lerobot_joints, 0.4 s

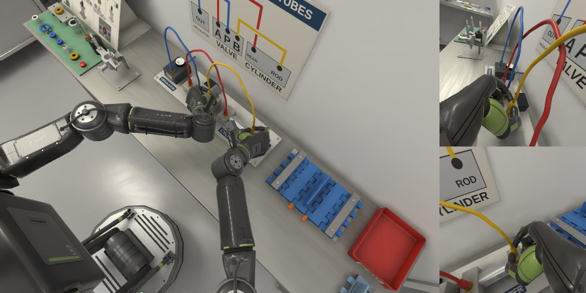R joints 91 38 -96 88 -141 50 -50, 690 -141 88, 49 57 -66, 76 -65 0, 2, tips 18 34 106, 19 57 107, 7 45 63, -10 43 56, -22 42 51. L joints 89 -8 -93 44 32 -100 164, 696 52 95, 78 9 -62, 11 -99 1, 2, tips 19 -34 106, 19 -57 108, 7 -46 62, -11 -43 55, -22 -42 50. Torso joints 322. Base. Camera 363 -298 789, 28 25 -93, 69 -73 1
{"right_j1.pos": 91.1, "right_j2.pos": 38.2, "right_j3.pos": -95.9, "right_j4.pos": 87.9, "right_j5.pos": -141.5, "right_j6.pos": 49.7, "right_j7.pos": -50.4, "right_grip.pos": 2, "right_thumb_x.pos": 17.6, "right_thumb_y.pos": 34.3, "right_thumb_z.pos": 105.9, "right_index_x.pos": 19.5, "right_index_y.pos": 57.4, "right_index_z.pos": 107.1, "right_middle_x.pos": 6.7, "right_middle_y.pos": 44.7, "right_middle_z.pos": 63.1, "right_ring_x.pos": -9.9, "right_ring_y.pos": 42.8, "right_ring_z.pos": 56.2, "right_little_x.pos": -21.9, "right_little_y.pos": 42.0, "right_little_z.pos": 50.9, "left_j1.pos": 88.8, "left_j2.pos": -8.4, "left_j3.pos": -93.4, "left_j4.pos": 44.4, "left_j5.pos": 32.4, "left_j6.pos": -99.6, "left_j7.pos": 164.5, "left_grip.pos": 2, "left_thumb_x.pos": 18.8, "left_thumb_y.pos": -34.1, "left_thumb_z.pos": 106.4, "left_index_x.pos": 18.5, "left_index_y.pos": -56.6, "left_index_z.pos": 107.6, "left_middle_x.pos": 6.7, "left_middle_y.pos": -45.6, "left_middle_z.pos": 61.8, "left_ring_x.pos": -10.6, "left_ring_y.pos": -42.8, "left_ring_z.pos": 55.4, "left_little_x.pos": -22.3, "left_little_y.pos": -41.6, "left_little_z.pos": 50.4, "t1.pos": 322.2, "forward.pos": 0.0, "left.pos": 0.0, "turn_left.pos": 0.0}

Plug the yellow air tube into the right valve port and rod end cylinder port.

{"right_j1.pos": 89.4, "right_j2.pos": 38.9, "right_j3.pos": -95.3, "right_j4.pos": 88.9, "right_j5.pos": -146.3, "right_j6.pos": 48.7, "right_j7.pos": -47.2, "right_grip.pos": 0, "right_thumb_x.pos": 17.9, "right_thumb_y.pos": 43.8, "right_thumb_z.pos": 100.9, "right_index_x.pos": 20.5, "right_index_y.pos": 47.9, "right_index_z.pos": 101.8, "right_middle_x.pos": 6.7, "right_middle_y.pos": 44.4, "right_middle_z.pos": 63.1, "right_ring_x.pos": -10.0, "right_ring_y.pos": 42.9, "right_ring_z.pos": 56.1, "right_little_x.pos": -21.5, "right_little_y.pos": 42.0, "right_little_z.pos": 50.8, "left_j1.pos": 87.9, "left_j2.pos": -9.4, "left_j3.pos": -96.0, "left_j4.pos": 43.6, "left_j5.pos": 29.9, "left_j6.pos": -100.0, "left_j7.pos": 164.6, "left_grip.pos": 0, "left_thumb_x.pos": 19.6, "left_thumb_y.pos": -44.2, "left_thumb_z.pos": 102.0, "left_index_x.pos": 20.5, "left_index_y.pos": -46.6, "left_index_z.pos": 101.7, "left_middle_x.pos": 6.7, "left_middle_y.pos": -45.7, "left_middle_z.pos": 61.8, "left_ring_x.pos": -10.8, "left_ring_y.pos": -43.0, "left_ring_z.pos": 55.2, "left_little_x.pos": -21.9, "left_little_y.pos": -41.6, "left_little_z.pos": 50.3, "t1.pos": 322.2, "forward.pos": 0.1, "left.pos": -0.1, "turn_left.pos": 0.0}
